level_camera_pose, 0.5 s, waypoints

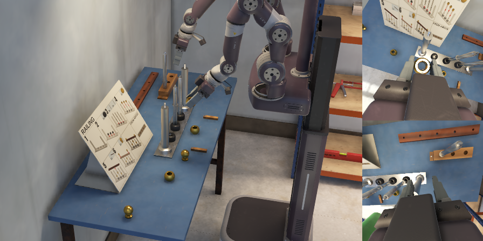R -6 1163 2337, -27 96 2, 14 1 99, 50. L 48 1145 1927, -65 76 4, 6 0 100, 43. Base. Camera 1415, 1 54 84, 100 -1 0
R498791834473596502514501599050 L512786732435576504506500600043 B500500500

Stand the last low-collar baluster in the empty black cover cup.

R493805858474596508532500595050 L512786732435576504506500600033
